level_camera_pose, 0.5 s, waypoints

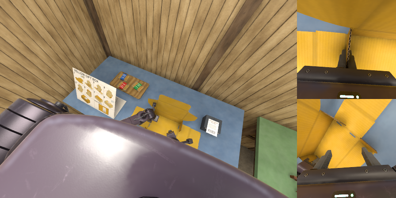R 163 763 119, 17 91 38, 33 31 -89, 82. L 32 861 295, 10 97 24, 92 0 -40, 3. Base. Camera 878, 0 88 48, 100 0 0
R541691280517591538533531411082 L508715324510597524592500460003 B500500500

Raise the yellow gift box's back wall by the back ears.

R537692274517591539499539408100 L507717323510597522592500460000
